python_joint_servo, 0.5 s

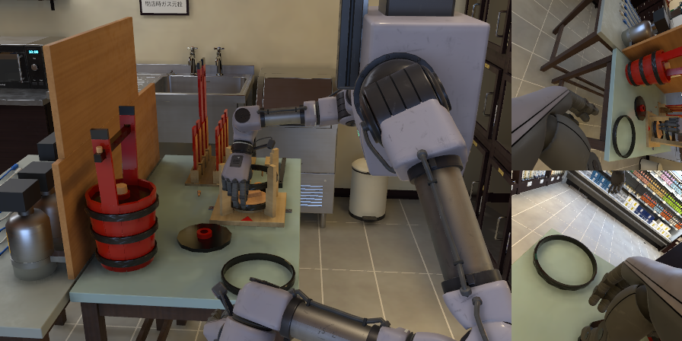R joints -8 57 95 92 -79 -82, 349 -466 129, -2 -3 -100, 15 99 -3, 27, tips 15 25 124, 22 68 125, 5 68 125, -11 40 65, -27 37 59. L joints -28 40 128 90 -60 55, 278 163 214, -30 -95 -8, -72 17 67, 96, tips 15 12 123, 26 -105 124, 5 -106 125, -16 -106 122, -40 -102 103. Torso joints 636. Base. Camera 177 979 795, 9 -93 -37, -100 -9 0
right.servo_j([-0.135, 0.990, 1.652, 1.597, -1.381, -1.432])
right.gripper.move(0.027)
right.move_thumb(0.015, 0.025, 0.124)
right.move_index(0.022, 0.068, 0.125)
right.move_middle(0.005, 0.068, 0.125)
right.move_ring(-0.011, 0.040, 0.065)
right.move_little(-0.027, 0.037, 0.059)
left.servo_j([-0.488, 0.697, 2.234, 1.566, -1.048, 0.960])
left.gripper.move(0.096)
left.move_thumb(0.015, 0.012, 0.123)
left.move_index(0.026, -0.105, 0.124)
left.move_middle(0.005, -0.106, 0.125)
left.move_ring(-0.016, -0.106, 0.122)
left.move_little(-0.040, -0.102, 0.103)
torso.move(0.636)
base.move(0.000, 0.000, 0.000)

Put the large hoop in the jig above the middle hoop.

right.servo_j([-0.228, 0.715, 1.916, 1.234, -1.293, -1.069])
right.move_thumb(0.015, 0.026, 0.124)
right.move_middle(0.005, 0.068, 0.126)
right.move_ring(-0.012, 0.040, 0.065)
left.servo_j([-0.489, 0.697, 2.234, 1.566, -1.047, 0.961])
